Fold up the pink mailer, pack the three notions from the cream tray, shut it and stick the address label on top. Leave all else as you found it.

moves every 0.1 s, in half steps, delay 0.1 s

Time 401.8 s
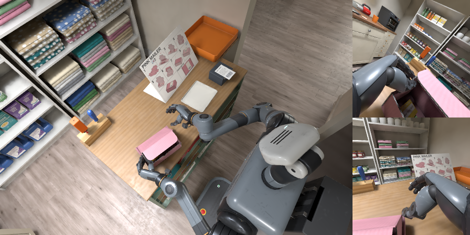C562 R478730381438579498472480594054t517511624i527582625m506582625r484582621e595728384 L445749329474529592596505526000t517460623i524444625m506445624r487451620e532745220

R447458496502478470500
R452464485502478472500
R461478465504476471500
R473494444506476472500
R480504427505476474500e436480495
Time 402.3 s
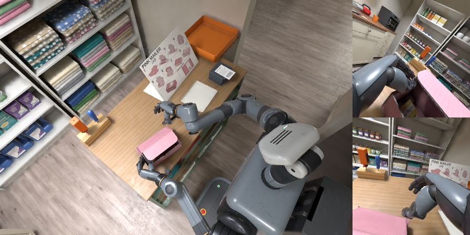C562 R467723373463592490448488585054t517511624i527582625m506582625r484582621e574720389 L445749329474529592596505526000t517460623i524444625m506445624r487451620e532745220

R485510416505474474500e436480491
R486512415505474474500
R487516417505476474500
R491526432505480478500
R496536450502486486500
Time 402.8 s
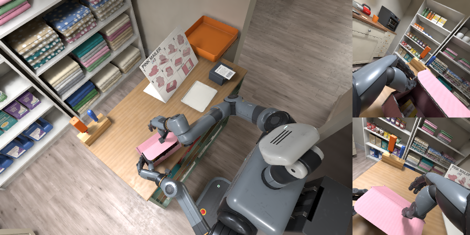C562 R464726353486598489430498572054t517511624i527582625m506582625r484582621e560717386 L445749329474529592596505526000t517460623i524444625m506445624r487451620e532745220

R501540474499494493500
R504538491499498497500
R503522497
R500510500
hold
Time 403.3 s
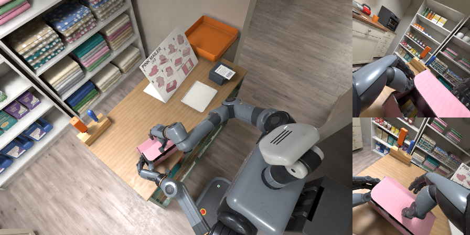C562 R465734348492599489427502568054t517511624i527582625m506582625r484582621e558718383 L445750329474529592596505526000t517460623i524444625m506445624r487451620e532745220

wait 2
Lt501487495i499512496m500501500
Rt499501500 Lt500495499i500504499r500501500
Lt500501500i500499500m500499500r500499500
Lt500501500r500498500
Lt500501500i500498500m500497500r500497500
Lt500502500i500498500m500497500r500497500
Lt500506499i501493499m500494500r499492500
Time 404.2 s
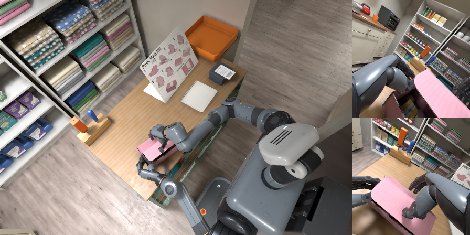C562 R464735348492599489427502568054t517511624i527582625m506582625r484582621e558719383 L445750329474530592597505526003t517463624i524442626m506444624r487450620e532745220

Rt500501499 Lt500510499i501488499m500491500r499487501
Li501492499
Lt500505500i500497500r499491501
L500498500
L501490498
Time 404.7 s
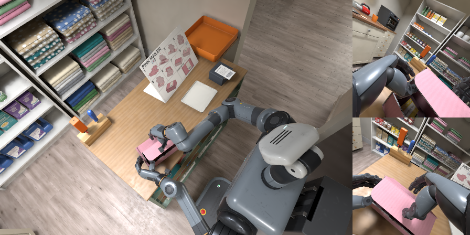C562 R464735348492599489427502569054t517511623i527582625m506582625r484582621e558719383 L445750329475530592597505525022t517472623i525432625m506434624r486436621e532745220

Rt500501501 L503482493i500501500
Rt500502501 L517486472
L528494453
L519494443498504499500e516470439
L499492443495512498500e474462422
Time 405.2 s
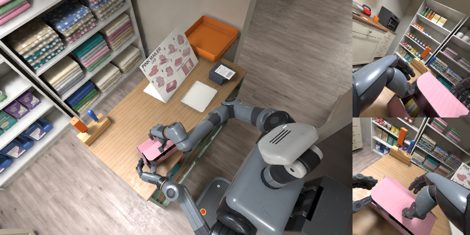C562 R464735348492599489427502569054t517511624i527582625m506582625r484582621e558719383 L448748324475530592597504525022t517473623i525434625m506434624r486434621e535743215

L454492455489522495500e400448411
L417492474485528493500e336426415
L403490500484532493500e315410443
Rt500499500 L408494524484532493500e325402478
Rt501500500 L420500552483532494500e337406516
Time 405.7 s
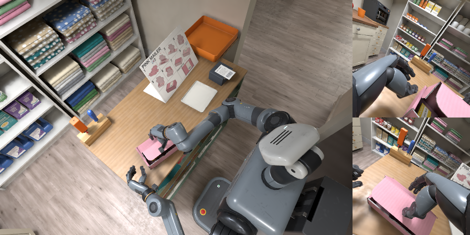C562 R464735348492599489427502568053t516512624i527582625m506582625r484582621e558718383 L433746316498541591600501501022t517473623i525434625m506434624r486434621e497722195

L429506571482532496500
L436508574484530497500
L442508570485528495500
L455512570485528495500
L469516569487530494500
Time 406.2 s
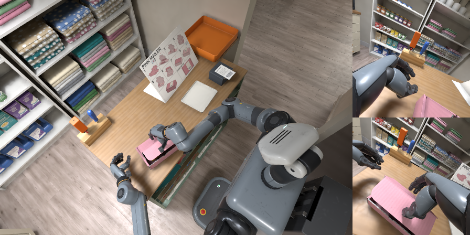C562 R464735348492599489427502569054t517512624i527582625m506582625r484582621e558718383 L417748334525552581596495473022t517473623i525434625m506434624r486434621e465700212

L488522571488530492500
L508526574486532492500
L526532578485534489500
L538534576486532487500
L544536573488532488500
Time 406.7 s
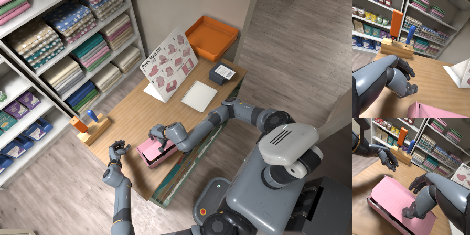C562 R464735348492599489427502568054t517512624i527582625m506582625r484582621e558719383 L418754351549556566585485450022t517473623i525434625m506434624r486434621e453684236

Rt500500499 L544534564489528491500
L533524548490522493500
L518512523
hold
Rt499501500 L501502498
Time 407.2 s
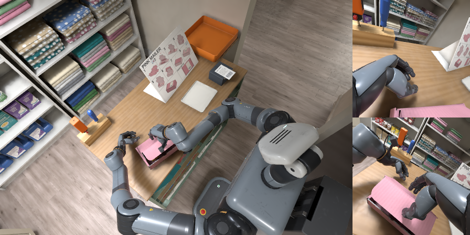C562 R464735348492599489427502569055t517511623i527582625m506582625r484582621e558719383 L427760365567556549570474434022t517473623i525434625m506434624r486434621e453682260

L501500498500500500500
Rt499500501
Rt500500501
L508502506500502500500
L529508513500510500500
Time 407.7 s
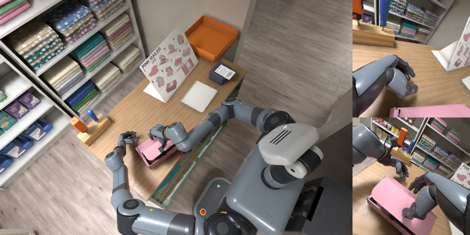C562 R464735348492599489427502569054t517511624i527582625m506582625r484582621e558719383 L428761365567556549570474434022t517473623i525434625m506434624r486434621e453682260

L547514521500518500500
L553514524500522500500
R502500501505502504500 L550514520500518500500
R503500497514508513500 L542510510500512500500
R506500492520514518500e500498500 L530508502
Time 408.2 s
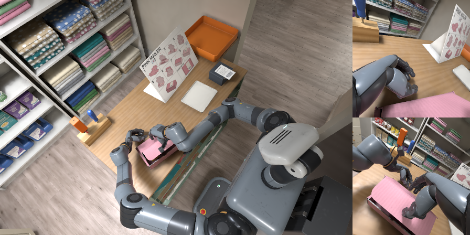C562 R464734348489599491428498570055t517511624i527582625m506582625r484582621e559719383 L440764369573556538560474424022t517473623i525434625m506434624r486434621e455684265

R508500488523516521500
R507500490524516524500t500501500
R505504494524514524500 L501500498
R502508496521510521500
R497516503516506514500
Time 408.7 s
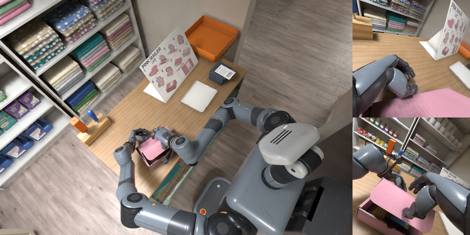C562 R466734347472595513440472575054t516511624i527582625m506582625r484582621e558719382 L443765369574556537559474423021t517472623i525434625m506434624r486434621e455684265

R491522509506502505500t501501500 Lt499502501
R486524516495500496500
R483524523485500489500e504498506
R480524526479500484500t501500500e500496504
R484524521481500485500 Lt500502500
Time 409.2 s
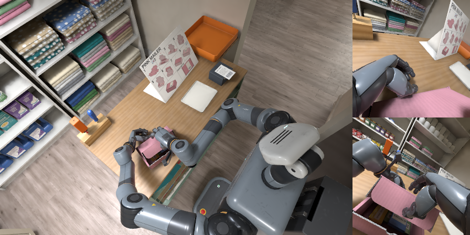C562 R463739350471595515442470576054t516512624i527582625m506582625r484582621e558719382 L443764369574556537559474423021t517472624i525434625m506434624r486434621e455684265

R496526505
R505526494504500502500 Lt500503500
R509528489508500506500t500503500
R509526489509500509500
R510530487508500506500
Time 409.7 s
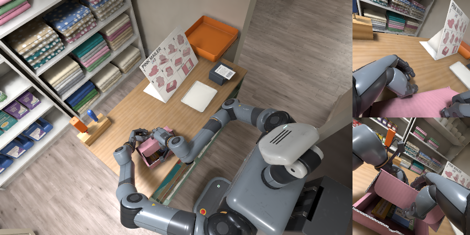C562 R463745351476597509441478578056t517510624i527582625m506582624r484582621e560721382 L443765369574556537559474423021t517472624i525434625m506434624r486434621e455684265

R510532487508500506500t500504500
R510534487508500506500t500503500m500500501
R509532489507500508500t500506500i500498500m500498500 Lt499504500
Rt500508500i500496500m500496500
Rr500499500
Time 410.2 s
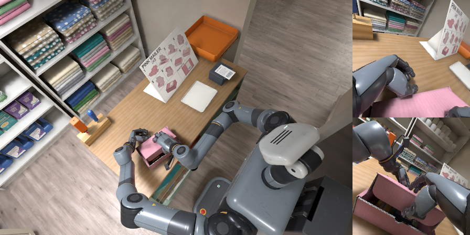C562 R465751348469593518443466575058t517509624i527582625m506585625r484583621e561723380 L443764369574556537559474423021t517472623i525434625m506434624r486434621e455684265

hold
R500508500
Rm500496500
R501510498498500499500t500504500i500499500m500498500 Lt500504501
R502514490502500501500t500501500m500499500e496500498
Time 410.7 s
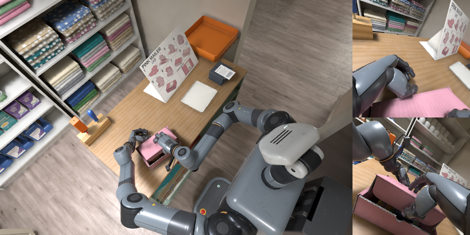C562 R465751348468593519444465575056t517511624i527581625m506585624r484583621e562724380 L443764369574556537559474423022t517472623i525434625m506434624r486434621e455684265

R506516483504500502500t500499500i500501500m500501500r500501500
R505514480t500498500i500501500m500501500r500501500 Lt500504501
R506510481495498498500t500499500i500501500m500501500r500501500 L500500500500500500500t500502500
R506504483483498488500t500498500i500501500m500501500r500501500 Lt500499500
R505502489476500480500t500493500i501507500m500505500r499506500 Lt500497499
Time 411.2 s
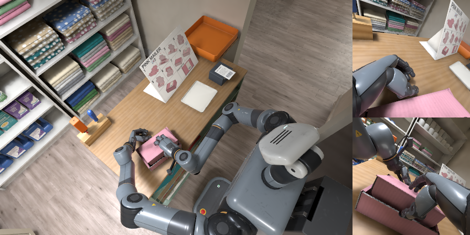C562 R466753344468593520444464574063t517508624i527585625m506589624r484587621e561724379 L443765369574556537559474423026t517476624i525434625m506434624r486434621e455684265

R504500491472500479500t500492500i501509500m500506500r499507500
R505504494474500480500t500494499i501509499m500505500
R502510495479500484500t500498500i500503500m500503501r500504500e503502499 Lt500499500
R502516496485500489500i500499500r500501500
R501520498492500494500m500499501r500498500
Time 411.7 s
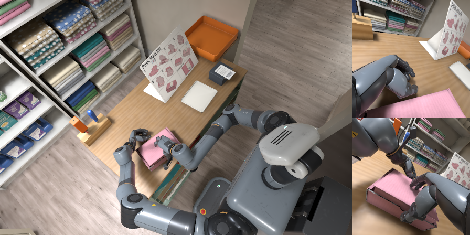C562 R468754341483598500440489579080t517500623i528595625m506598624r483595621e561726377 L443764369574556537559474423023t517473623i525434625m506434624r486434621e455684265

R500520500m500498501
R500514500m500497501
R500502500
R501484498500498500500m500496501
R501464498502498501500
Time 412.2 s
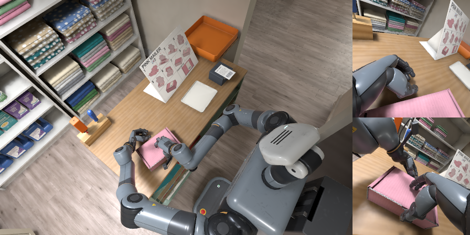C562 R468756341484599498440492580078t517500624i528593625m506597625r483593621e562726377 L443765369574556537559474423022t517473624i525434625m506434624r486434621e455684265

R500450500503500503500m500497500
R501448498505500504500m500498499e484486506
R501450498505500504500e482484505
R500460500505500502500
R500478500
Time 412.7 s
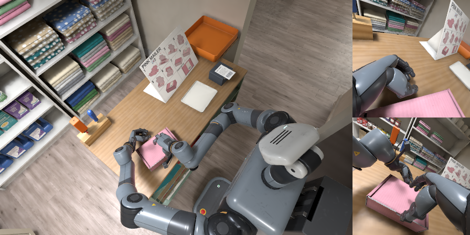C562 R468743341481598502440487579076t517500624i528593625m506593625r483593621e559724378 L443765369574556537559474423022t517473624i525434625m506434624r486434621e455684265

R500494500500500500500
hold
hold
R509498513496492514500t500503500i500496500m500495500r500495500 L468476483503508508500
R517494525493482525500t500509500i499491500m500490500r501489500 L439452466505518518500
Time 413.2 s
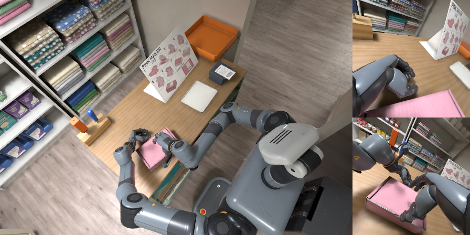C562 R468741341480598502440486578076t517500624i528593625m506593624r483593621e558723378 L442764369574556536558474423022t517473624i525434625m506434624r486434621e455684265

R523490532491478529500t500511500i499489500m500488500r501487500 L427438458506522520500
R523490532491476531500t500510500i499489500m500488500r501488500 L433440459506524520500
R524490530491478531500t500510500i499489500m500488500r501488500 L444450459505526522500
R522492530491478529500t500509500i499488500m500489500r501490500 L458458461505528522500
R521492531491478531500t500509500i500495500m500495500r500495500 L474466464506530520500
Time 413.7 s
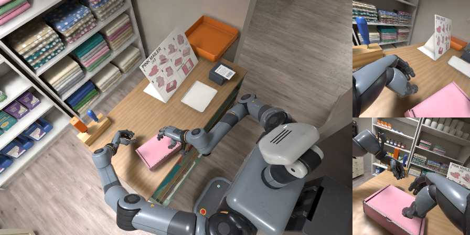C562 R473738349454588489431473566046t517514624i526577625m506575625r485575621e581722389 L425750358568569525543489411022t517473624i525434625m506434624r486434621e453678263

R521492531491478531500t500508500i500495500m500497500r500497500e598472520 L484470467504530520500
R520492533491478531500t500503499i500496499m500498499 L492474470504530521500
R520490533491478531500t500501500i500497500m500499500 L493474471502530521500
R525492537492478532500t500503500i500498500 L494476469503530519500
R533492543495480531500t501509499i500496500m500498500 L492476468504530520500
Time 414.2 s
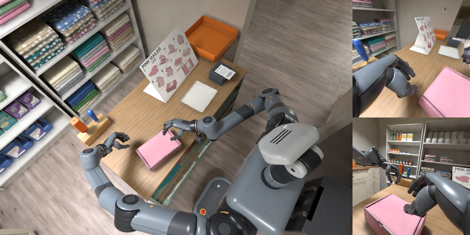C562 R478735357436571472428456554032t517522624i526570625m506570624r485571621e607716393 L421743349559580510518499402022t517473624i525434625m506434624r486434621e453674262

R553494557503488523500t500501500i500501500m500500501 L495476467504532520500
R569492566509500515500t500499500m500500501 L496476470503530519500
R578494570515512507500m500501500 L498476471503530519500
R581494569519520502500i500501500 L501478474503530519500
R581494569520520500500 L505486478503532519500
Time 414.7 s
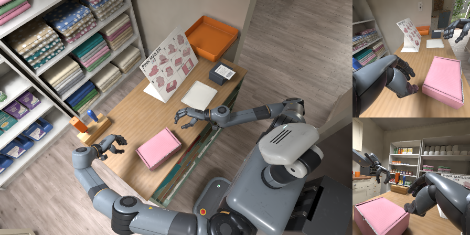C562 R497732375427564478434441548030t517524624i526570625m506570625r485571621e636716376 L419737340542591497486503401022t517473624i525434625m506434624r486434621e453669260

R578494570521520498500 L508490482500532520500
R578494570519522497500 L514494489501530518500
R580494571519522497500 L517498492501532518500
R580496571521522498500 L521502496499532517500
R580496571521522498500 L523502497499532517500
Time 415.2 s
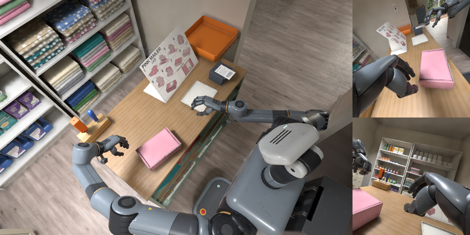C562 R517731392427568501440435547030t517524624i526570625m506570624r485571621e650714360 L421736336525596489460500408022t517473624i525434625m506434624r486434621e453664260

R580498571520522500500 L525504498501532518500
R582500572520520500500e498536396 L525504498501532518500
R581504569519518502500e482546400 L525502498499532517500
R579510568518516504500e471546414 L523504497499532517500
R578512570517514506500e461546432 L523504497499532517500
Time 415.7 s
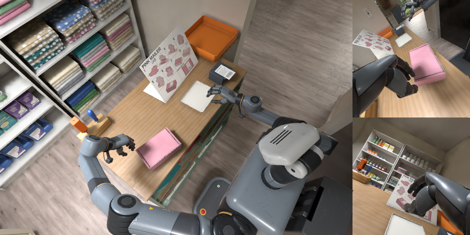C562 R539731410429566526448427544030t517524624i526570625m506570624r485571621e653720334 L427736336505599484435491424022t517473624i525434625m506434624r486434621e454659261

R578514570517512506500e455544449 L521504498500528515500
R579518568516510507500e451540467 L513502499500518509500
R579522568514508508500e454538486
R577526568514508508500
R576526569516508509500
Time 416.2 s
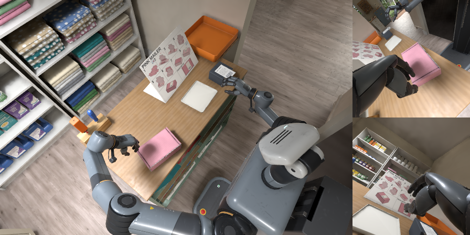C562 R563736431428555543458417536030t517524624i526570625m506570624r485571621e639734323 L430737335493599485424485436022t517473624i525434625m506434624r486434621e455655261

R577526568516506509500
R579526568514506508500
R579526568514508508500
R575526567514508508500
R562522557512506508500
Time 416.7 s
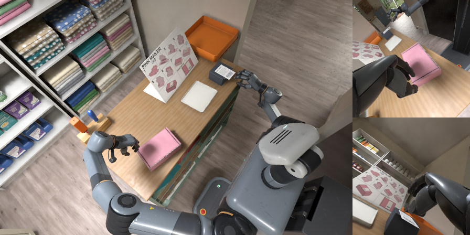C562 R583742447427543553467410527030t517524624i526570625m506570624r485571621e633738331 L430737335494599485424485436022t517473624i525434625m506434624r486434621e455655261

R548516544508504506500
R527508523
R510502507
L501500498
hold
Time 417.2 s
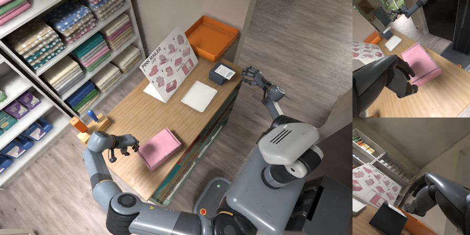C562 R592745455427537557470407523030t517524624i526570625m506570624r485571621e631739340 L430737335494599484424485436022t517473624i525434625m506434624r486434621e455655261

hold
hold
R486524511
R474546523502502501500
R467550529
R467542529500502500500
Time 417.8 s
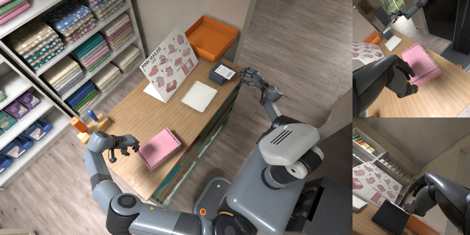C562 R588751458427537558471407523030t517524624i526570625m506570624r485571621e626740344 L430737335494599485424485436022t517473624i525434625m506434624r486434621e455655261

R470528528
R471516524
R475508522
R476504520
R476502520e479502517
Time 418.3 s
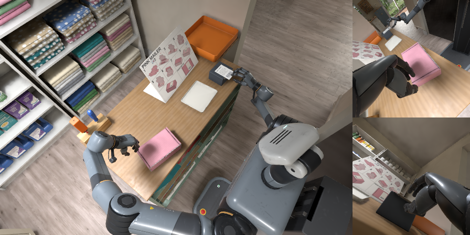C562 R581757465427537558471407523030t517524624i526570625m506570624r485571621e621741351 L430737335494599485424485436022t517473624i525434625m506434624r486434621e455655261

R478500521
R486500511
hold
hold
hold
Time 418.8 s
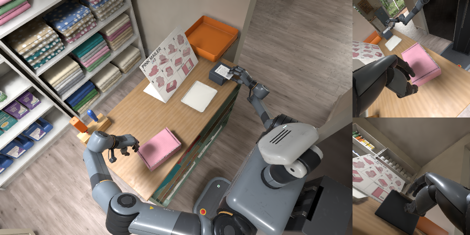C562 R577757468427537558471407523030t517524624i526570625m506570624r485571621e618741354 L430737335494599484424485436022t517473624i525434625m506434624r486434621e455655261

hold
R499500502
Rt500505500i500495500m500495500r500495500
hold
Rt500505500i500495500m500495500
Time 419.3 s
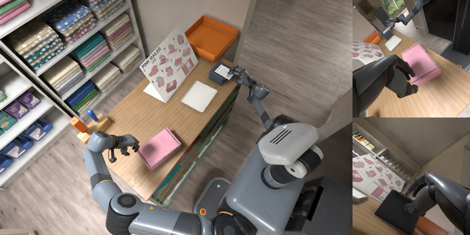C562 R577757469427537558471407523026t517526624i525568625m506568625r485569621e618741355 L430737335494599484424485436022t517473624i525434625m506434624r486434621e455655261

Rt500504500i499495500m500495500r500495500
Rt500504500i500495500m500495500r500495500
Rt500504500i499495500m500495500
Rt500504500i499494500m500495500r500495500
Rt500504500i499494500m500495500r500495500
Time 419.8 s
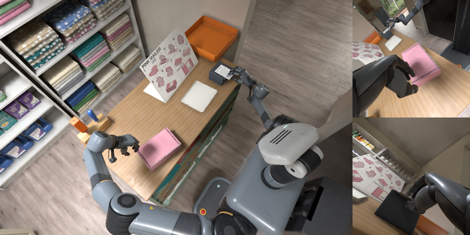C562 R577757469427537558471407523012t517532624i525561625m506561625r486562621e618741355 L430737335494599484424485436022t517473624i525434625m506434624r486434621e455655261

Rt500504500i499494500m500495500r500495500
Rt500505500i499494500m500495500r500495500
Rt500505500i500495500m500495500r500495500
Rt500505500i500498499m500496500r500495500
R501496498t500503499i500496498m500499499r501494500
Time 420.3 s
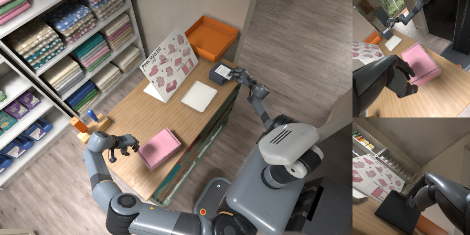C562 R577757468427537558471407523001t517537624i524554626m506554625r487554621e618741355 L430737335494599485424485436022t517473624i525434625m506434624r486434621e455655261

R503488499t501509497i499493497m500498498r501494500
R503480497t502514494i499490496m500496497r500498499
R507476494t502516494m500496498r500497498
R508474493i499490496r500497499
R508470493i499491497m500496498r500499499
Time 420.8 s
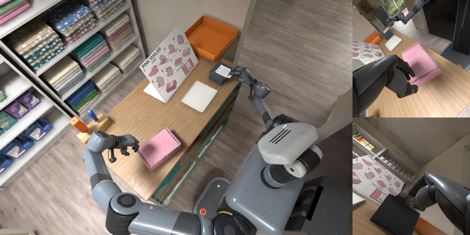C562 R577753468428537558471407523000t517540623i524552624m506553624r487549620e620741353 L430737335494599484424485436022t517473624i525434625m506434624r486434621e455655261

R507466494m500495498
R507464494r500499500
R498454486496498498500r500501500
R480440471492496494500
R460442453486492492500r500499500
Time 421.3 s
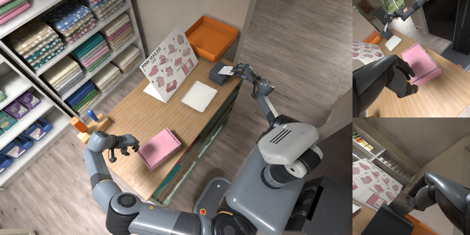C562 R578742465427539557470408525000t516540623i524551625m506553624r487548620e625740349 L430737335494599484424485436022t517473624i525434625m506434624r486434621e455655261

R443462437481488489500r500501500
R433482426475484487500e552472473
R429488424473484486500t503514495r500499500
R429488424473484486500r500501500
R431488425476484485500
